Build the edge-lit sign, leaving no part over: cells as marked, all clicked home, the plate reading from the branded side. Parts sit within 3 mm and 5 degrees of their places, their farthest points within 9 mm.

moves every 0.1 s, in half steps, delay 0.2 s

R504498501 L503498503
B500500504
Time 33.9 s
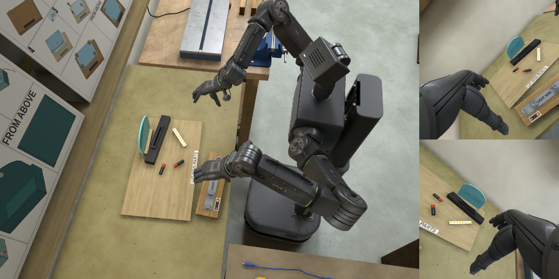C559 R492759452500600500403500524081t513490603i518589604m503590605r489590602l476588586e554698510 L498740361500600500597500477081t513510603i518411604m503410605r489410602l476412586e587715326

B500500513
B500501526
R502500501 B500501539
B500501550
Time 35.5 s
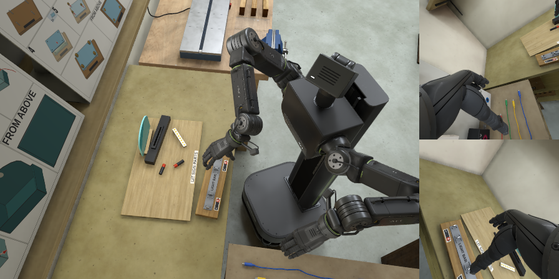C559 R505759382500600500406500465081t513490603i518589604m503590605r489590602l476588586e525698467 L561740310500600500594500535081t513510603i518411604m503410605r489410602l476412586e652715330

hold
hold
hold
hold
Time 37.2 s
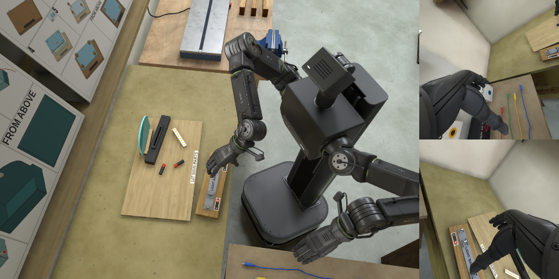C559 R508759377500600500408500461081t513490603i518589604m503590605r489590602l476588586e523698461 L567740307500600500592500539081t513510603i518411604m503410605r489410602l476412586e659715333

hold
hold
hold
hold
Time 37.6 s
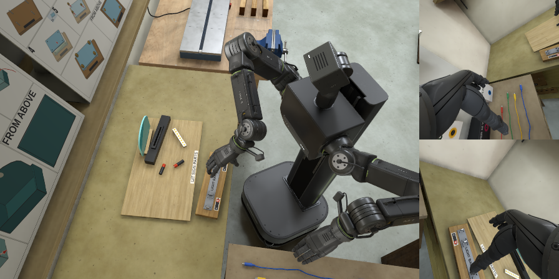C559 R508759377500600500408500461081t513490603i518589604m503590605r489590602l476588586e523698461 L567740307500600500592500539081t513510603i518411604m503410605r489410602l476412586e659715333

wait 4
Ri501500500r500491501l500498501
Rm501500500r500464495l502480506
Ri502500500m502500500r502446473l505455497
Rr502456456l506448473
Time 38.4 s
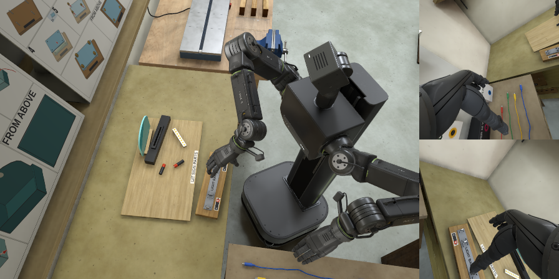C559 R508759377500600500408500461081t513490603i518589604m503590605r489584603l476586587e523698461 L567740307500600500592500539081t513510603i518411604m503410605r489410602l476412586e659715333

Rl504467460
Rl502489468
Rl500500488
Ri500499500r500501495l500501496
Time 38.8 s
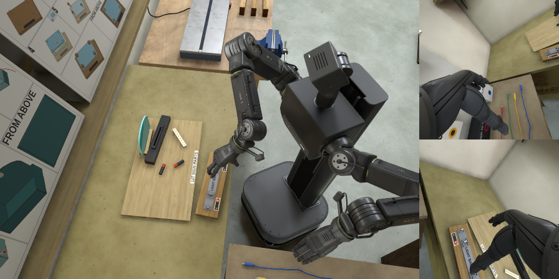C559 R508759377500600500408500461081t513490603i520589604m505590605r491533561l482532558e523698461 L567740307500600500592500539081t513510603i518411604m503410605r489410602l476412586e659715333

R498502508t500506501i500491501m500494500r500501496
R493506516t500511501i500486501m500488500
R480516533500498500500t500512501i500486501m500488500
R465528552500496500500t500512500i500488500m500488500
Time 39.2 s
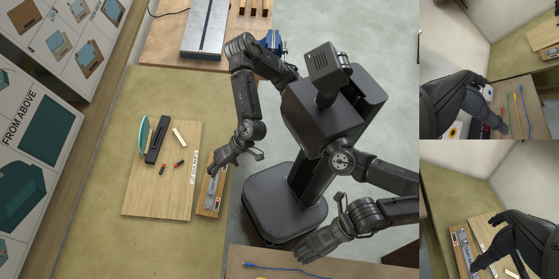C559 R507759378500600500408500461080t513493604i520583605m505586605r491534556l482533551e523698461 L567740307500600500592500539081t513510603i518411604m503410605r489410602l476412586e659715333

R450540573500496500500t500512500i500489500m500488500
R439548589500496500500t500512500i500490500m500488500e466520580
R435554599500494500500t500513500i500490500m500488500e467526588
R432556600500494500500t500510500i500494500m500495500e469530592
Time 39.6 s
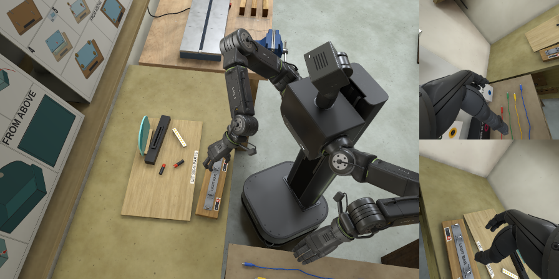C559 R502763384500600500409500459052t513506605i520569606m505573605r491534556l482533551e519700468 L567740307500600500592500539081t513510603i518411604m503410605r489410602l476412586e659715333

R432558602500494500500t500503500i500496500m500495500e471538593
R432558602500494500500t500503500m500496500e473548595
R432558602500494500500t500503499i500497499m500497499l500500499e468568600
R432556602500494500500t501512497i500494498m500494498r500500498l500500498e468588606
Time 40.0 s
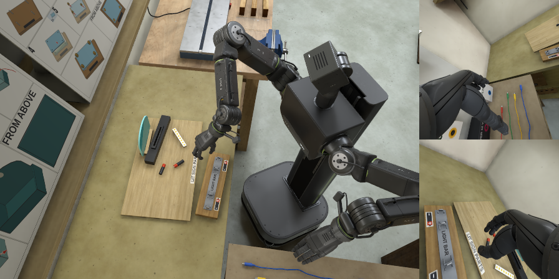C559 R489774403500600499410500456030t513518605i520559606m505562605r491534556l482533550e513705483 L567740308500600500592500539081t513510603i518411604m503410605r489410602l476412586e659715333

R430558602t500502500i500499500m500499500r501500500l501500500e474596607
R430558602502496500500t500498501i500502501r500500501e484600603
R430558602502494502500m500502501r500500501l500500501
R430558602502494502500i500502500e509586589
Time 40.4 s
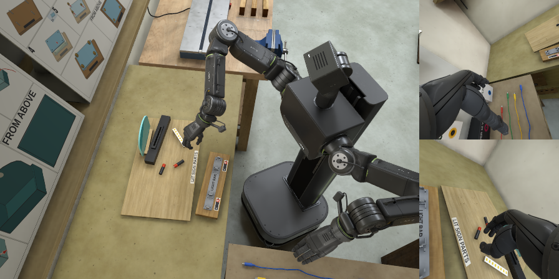C559 R478784419501600499412500453020t513524604i520556605m505557605r492534555l482533550e508717501 L567740308500600500592500539081t513510603i518411604m503410605r489410602l476412586e659715333

R433558598500494502500e516576577
R437560595500496500500
R450558575500496500500
R469554548e506546528
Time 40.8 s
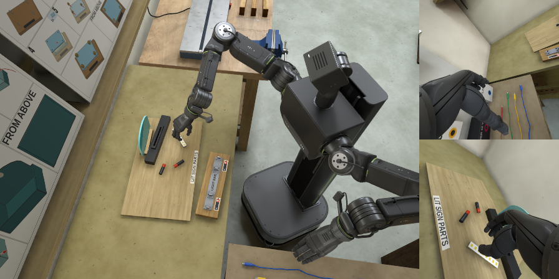C559 R466794436500600500414500450026t513520605i520559605m505559605r492534556l482533550e509732517 L567740308500600500592500539081t513510603i518411604m503410605r489410602l476412586e659716333

R485540525e501536514
R495524510
R500510504
hold
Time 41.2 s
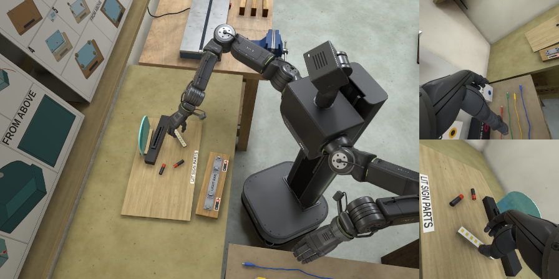C559 R460802444501600500414500448026t513520605i520559605m505559605r492534556l482533550e511740523 L567740308500600500592500539081t513510603i518411604m503410605r489410602l476412586e659715333

hold
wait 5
R502510500
R502522500500500502500
R502532500
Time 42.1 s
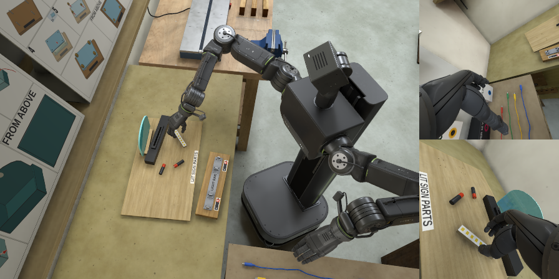C559 R460803444500600500414500448026t513520605i520559605m505559605r492534556l482533550e511742523 L567740308500600500592499539081t513510603i518411604m503410605r489410602l476412586e659716333

R502536500t500504500i500498500m500497500
R502530500t500506500i500495500m500495500
R502520502t500506500
R502510502t500505500i500495500m500495500
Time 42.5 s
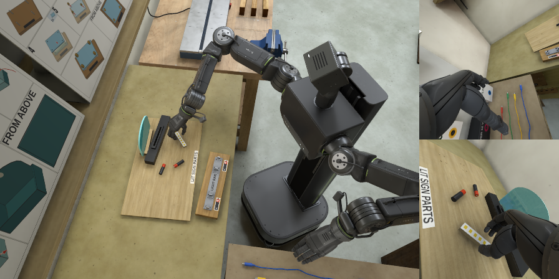C559 R460808444500600500414500448025t513521605i520559605m505558605r492534556l482533550e510743523 L567740308500600500592500539081t513510603i518411604m503410605r489410602l476412586e659716333

Rt500505500i500495500m500495500
Rt500505500i500495500m500495500
Rt500502499i500499499m500499499
Rt500508497i499498499m500497498r500500499l501500499
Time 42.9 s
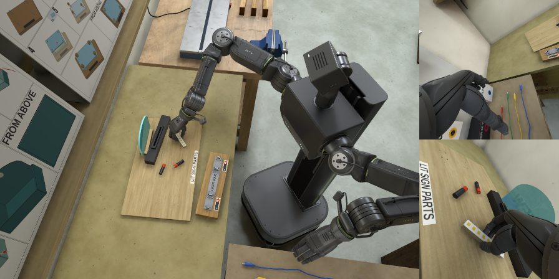C559 R460811444500600500414500448014t513526605i520553605m505553605r492534556l482533550e510744522 L567740308500600500592500539081t513510603i518411604m503410605r489410602l476412586e659716333

Rt501513495i499495498m500495497r500500497l501500498
Rt501514495i499494498
Rm500494498l500500498
R504488498r500500498l500500498
R506470494500502500500r500500498
